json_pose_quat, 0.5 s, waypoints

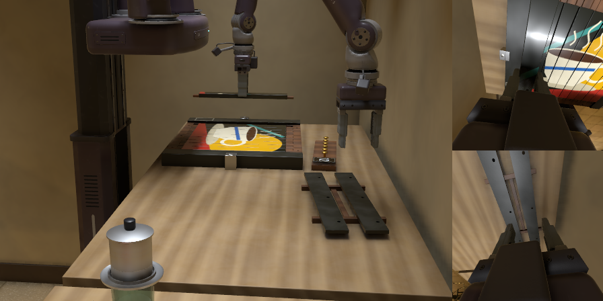R 532 -343 146, 1 0 -100, 100 9 1, 59. L 233 300 141, 0 0 -100, 0 -100 0, 34. Base. Camera 377 -1567 456, -10 96 -26, 99 11 0
{"right": {"position": [0.532, -0.343, 0.146], "rotation": [0.002, 0.674, 0.739, 0.002], "gripper": 0.059}, "left": {"position": [0.233, 0.300, 0.141], "rotation": [0.001, 1.000, 0.000, -0.001], "gripper": 0.034}, "base": [0.000, 0.000, 0.000]}

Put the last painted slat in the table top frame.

{"left": {"position": [0.230, 0.301, 0.103], "rotation": [0.002, 1.000, 0.000, -0.006], "gripper": 0.000}}
